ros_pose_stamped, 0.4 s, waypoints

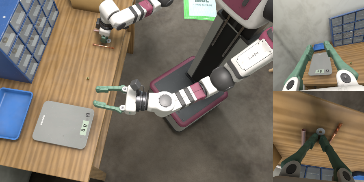R 417 -328 765, 13 -14 -98, 71 70 0, 6. L 613 6 1004, 76 -64 0, -64 -76 0, 32. Camera 683 283 1722, -23 -29 -93, -83 56 3
right_pose: {position: {x: 0.4169, y: -0.3279, z: 0.7646}, orientation: {x: 0.383, y: 0.919, z: -0.037, w: 0.088}}
right_gripper: {position: 0.0058}
left_pose: {position: {x: 0.6130, y: 0.0060, z: 1.0037}, orientation: {x: 0.665, y: -0.245, z: 0.663, w: 0.241}}
left_gripper: {position: 0.0324}

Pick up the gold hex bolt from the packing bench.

right_pose: {position: {x: 0.3984, y: -0.3103, z: 0.7596}, orientation: {x: 0.384, y: 0.919, z: -0.034, w: 0.081}}
right_gripper: {position: 0.0080}
left_pose: {position: {x: 0.6135, y: 0.0058, z: 1.0037}, orientation: {x: 0.665, y: -0.245, z: 0.663, w: 0.241}}
